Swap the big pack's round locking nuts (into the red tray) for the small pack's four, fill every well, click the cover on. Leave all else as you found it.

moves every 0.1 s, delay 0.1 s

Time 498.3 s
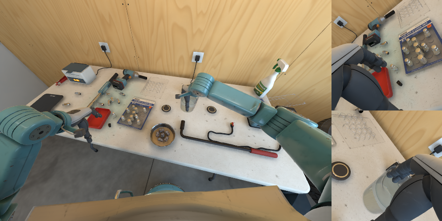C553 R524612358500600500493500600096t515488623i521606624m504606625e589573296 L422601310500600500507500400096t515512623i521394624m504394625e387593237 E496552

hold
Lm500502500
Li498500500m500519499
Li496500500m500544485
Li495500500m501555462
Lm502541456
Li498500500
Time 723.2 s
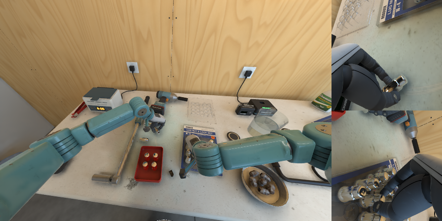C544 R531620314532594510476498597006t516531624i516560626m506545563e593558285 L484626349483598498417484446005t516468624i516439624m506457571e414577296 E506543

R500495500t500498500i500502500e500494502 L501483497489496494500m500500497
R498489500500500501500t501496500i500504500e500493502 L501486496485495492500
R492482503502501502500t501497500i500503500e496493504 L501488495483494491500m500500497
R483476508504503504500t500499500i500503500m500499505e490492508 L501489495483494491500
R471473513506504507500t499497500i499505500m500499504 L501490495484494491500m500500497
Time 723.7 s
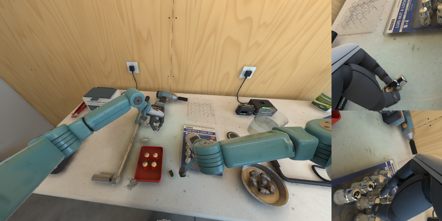C544 R529614315530595511477495597012t517527624i516564625m506545563e591555287 L484618346497596473420481443005t515468624i516439624m506457566e415575298 E506543

R462474518507505510500i499505500m500499505 L501490495484494490500
R457474520508505511500 L501490495484494490500
R457474520509505511500m500498504e467499512 L500491495484494490500m500499498
R457474520509506511500t499499500m500499504e466496511 L500491494484494490500
R458475519509506511500e466496509 L501491494484494490500
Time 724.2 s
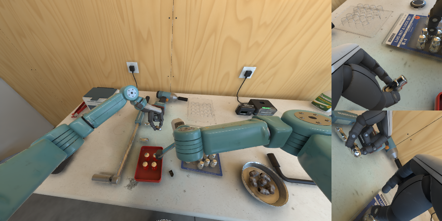C544 R509601324516597521488481597016t516525624i515569626m506543569e578554293 L486612343516584449422479441005t515468624i516439624m506456564e416576298 E506543

R466480515508504509500m500500502e472498506 L501491494484494490500
R476487510506502507500m500501502e481499504 L501491494484493490500
R488493505503501504500 L501492494485493490500
R496497502 L500492494486494490500
Rm500501501 L500493495488495492500
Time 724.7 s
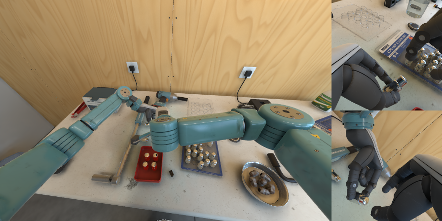C544 R493592332504595531498469595017t515524624i515569626m506543573e565553296 L487606338540559429426475438006t515468624i516439624m506456563e415579295 E506543

L500496496492496495500
L500498498496498497500
hold
hold
R499505502499500499500
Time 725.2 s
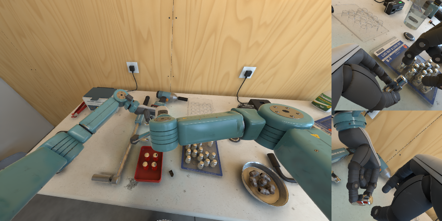C544 R493592332504595531498469595017t515524624i515569626m507543574e566553296 L487604337547548426427474437006t515468624i516439624m506456563e415581294 E506543

R498509503
R496513505499500498500
R496514505t500502500i500497500
R496512504499499499500t500504500i500494500
R498508502
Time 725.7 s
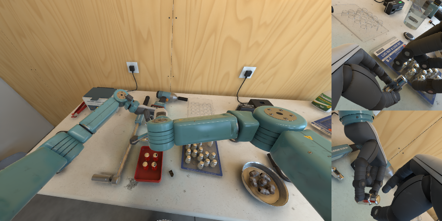C544 R492598334506595530497470595016t515525624i515568626m507543574e563556296 L487604337547548426427474437006t515468624i516439624m506456563e415581294 E506543

R499504501t500504500i500494500
Rt500503500i500494500
Rt500503500i501494500
Rt500503500i501494500
Rt500504500i500499499
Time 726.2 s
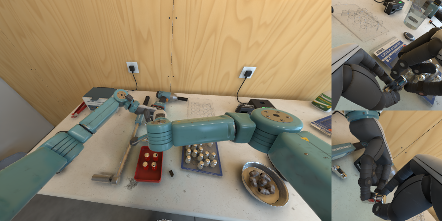C544 R491599334506595529496471596006t515530624i516560626m507543574e563556296 L487604337547548426427474437006t515468624i516439624m506456563e415581294 E506543

Rt500502499i500495498
Rt501508497i502489496m500500498
Rt501514495i503483494m500500497
Rt501516495i503482493m500500497 Lt502489496i501510497
R500499500i503483494m500500497 L500498500t501496499i501503499
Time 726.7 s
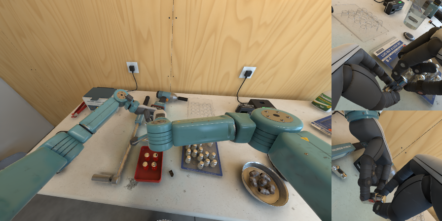C544 R491599334506595530496471596004t516532624i516558625m507544572e563556296 L487604337547548426427474437006t515468624i516439624m506456563e415581294 E506543

R500497500m500500497 L500497500t500501500i500499500
Rm500500497 Lt500501500i500499500
R500499499m500500497 L500499501t500502500i500498500
R502497499 L498498504t500502500i500498500
R505495497t502516495m500500497 L496495507t500506500i500495500m500500502
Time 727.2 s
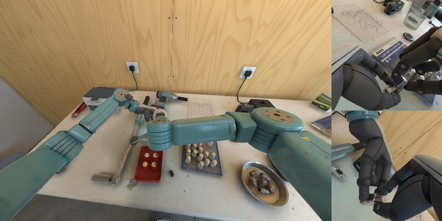C544 R491598334506595529496471596004t515532624i518557626m507544567e563556296 L487603337547548426427474437010t515471624i516436625m506456563e415580294 E506543

R511495493499500497500 L493494509501499502500t500506500i500495500m500501506
R518497487497500494500t503516495m500500497e510492500 L490494510502498504500t500503500m500500507
R528503478495499489500e515492499 L488499506505497507500t500503501i499496501m500500506
R537510471494498484500e517495498 L488504501508495511500m500500503
R540513469493497482500t503516495m500501499e517497498 L489508496509493513500m500500502
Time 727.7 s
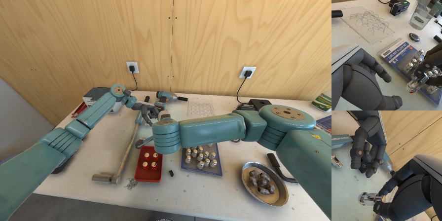C544 R502598326517595525492476597004t515532624i518557626m507544564e570553295 L482602341545556430431472433019t515477624i515430625m506456570e411577295 E506543

R540514468493497481500e514491499 L489509494510492514500m500500502
R540515468493498481500e508479501 L489510493510492515500m500500502
R539514468493498482500e503470503 L489510493510492515500m500500502
R533512474493499485500e500475502 L490512492510492515500m500500502
R525508482495499488500e497483501 L490511493511492514500m500500502
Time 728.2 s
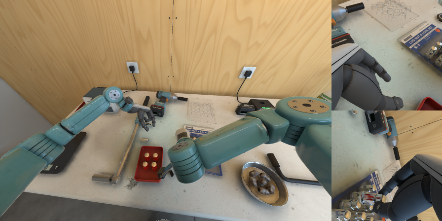C544 R522605311543588517482490598004t515532624i518557626m507545563e574545295 L477607339537576447448469420020t515478625i515429626m506457572e401577290 E506543

R513504490e497490501 L490510493511493514500
R504501496499500498500e498496501 L490511493510493515500
Rt504516495 L490512493510492515500
L490512493510492515500
L490512492509493515500
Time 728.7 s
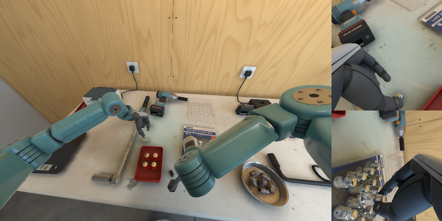C544 R529607305553584513480497598004t516532624i518557626m507545563e574540296 L470615336518594470471476407020t515478625i515429626m506457574e395576286 E506543

L492511493509493514500
L494508495507495510500
L496505497505497507500
hold
L500501500501499501500
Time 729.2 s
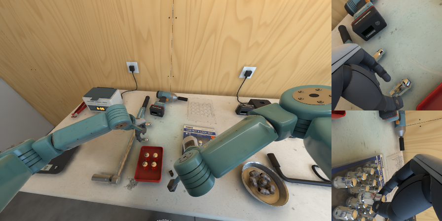C544 R529606305553584513481497598004t517532624i518557626m507545563e574540296 L466619333501599484484484403020t515478625i515429626m506457574e396578285 E506543

hold
hold
R500505500499499499500 L503505501500499501500
R500511500499498498500 L506511503500498503500
R501519500499497498500 L507516503500498503500
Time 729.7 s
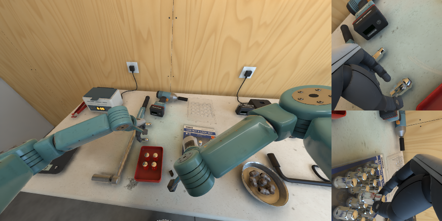C544 R529608305553584513480498598004t517532624i518557626m507545563e573542296 L467621334500599484486485402020t515478625i515429626m506457574e398579286 E506543

R501524500499497499500 L505517501t500495500i500504500
R500523500 L503514499t500493500i500506500e503502499
R500518500 L500510499t500493500i500506500
R500512500 Lt500494500i500506500
R500507500 Lt501494500i501506500
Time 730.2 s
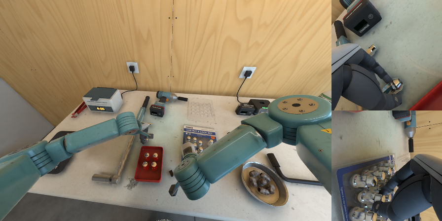C544 R530619306554583514477499597004t517532624i518557626m507545563e572548296 L468628335498599485488485402011t515471625i515434626m507457574e400581286 E506543

R499503500 Lt500494500i501506500
Lt500498499i500503499
Lt500492497i501509497m500500499
Lt501486495i502515495m500500497
L500501500t502482494i503517494
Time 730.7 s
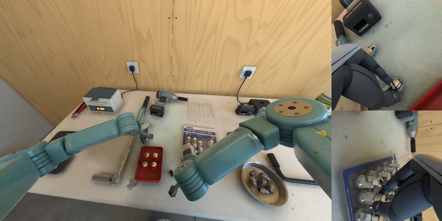C544 R529620306554583514476499597004t517532624i518557626m507545563e572549296 L468628334498599485488485402006t515468625i515438625m507456574e400581286 E506543

Li503517494m500500497
Rt502512496i501488495 L500500500i503517494m500500497
R500501500t501504499i500496499 L500496500m500500497
Rt500499500i500501500 L500491500m500500497
Rt500499500i500501500 L501482500500500501500
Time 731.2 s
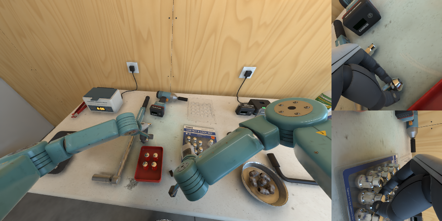C544 R529620305554583514476499597005t517531624i517558626m507545563e572549296 L468628334498599484488484402005t515467624i516438625m507456569e400581286 E506543

R500499500t500498500i500501500 L502475500501501502500m500500497
R500494500t500498500i500502500 L506472500503504503500
R501487500t500495500i500506499m500500502e502489501 L510474500505507506500m500500497
R505476501500499500500t499496500i499507499m500499505e508480500 L515480500508510508500
R508465502499499500500t498499500i498504499m500500506e516473498 L518486499510512510500m500499498
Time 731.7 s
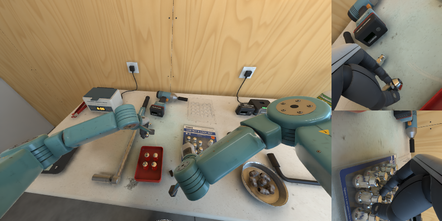C544 R530618305554583514476499597010t517528624i517561626m507545563e572547296 L470615335492599489483488402005t515467624i516438625m507456565e402577290 E506543

R510455506496497501500t498497500i498505500m500500506e525465493 L519490498510513511500
R510450510493495501500t499498500m500500506e532459488 L518491498510513511500
R505449516490492501500t500499500m500500502 L518493498510513511500
R498451522488489502500m500500502 L518493498510513510500
R492457526487488503500m500500502 L519494498510513510500
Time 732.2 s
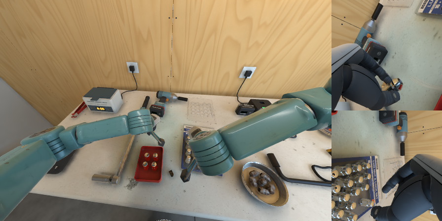C544 R534594310552585510468508595017t515524624i515569625m507544572e586528291 L479610335473596511461500408005t515467624i516438625m507455563e411574297 E506543

R487464527486487503500 L518494499510513511500
R483470528485487503500 L518496498510513511500
R480475529486487504500 L517496498510513510500
R477481529486487504500 L517496498510514510500e514491508
R475487528486486503500 L517496499510514510500
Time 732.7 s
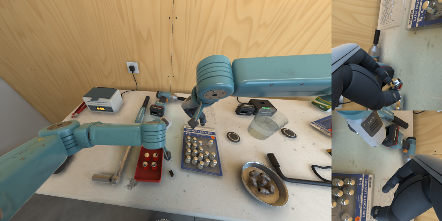C544 R525574325545590497445530578017t515525624i515569625m507544574e586520289 L489606335460583539437507422005t515467624i516438625m507455563e421571302 E506543

R472494529486486503500 L517497499510513510500
R469501530486487503500 L517497498509513511500
R466512528487488502500 L517498498510513511500
R464523525489490502500e447518510 L517499498510513510500
R469534517493493502500e455521507 L516500499509513510500
